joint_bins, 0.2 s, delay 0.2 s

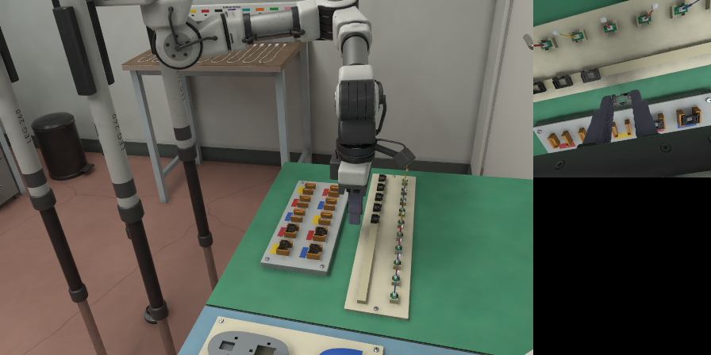R joints -26 94 100 108 90 80 99, 667 -218 849, 1 0 -100, 0 -100 0, 23. Torso joints 637. Base. Camera 752 -934 1346, -29 82 -50, 95 29 -8

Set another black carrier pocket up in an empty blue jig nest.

123 128 128 151 133 128 109 45 128 128 128 128
